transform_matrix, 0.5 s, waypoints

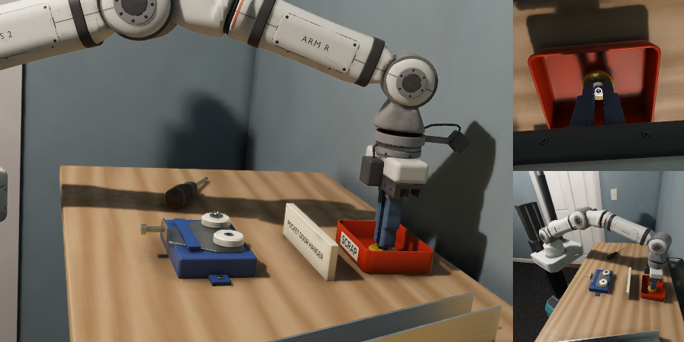R 801 48 34, 1 0 -100, 36 -93 0, 10. Base. Camera 718 -920 344, -11 96 -24, 99 14 10
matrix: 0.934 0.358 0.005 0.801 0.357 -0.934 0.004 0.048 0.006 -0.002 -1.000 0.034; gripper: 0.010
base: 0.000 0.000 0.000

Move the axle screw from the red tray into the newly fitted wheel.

matrix: 0.684 0.730 0.004 0.758 0.730 -0.684 0.006 0.025 0.007 -0.002 -1.000 0.096; gripper: 0.007
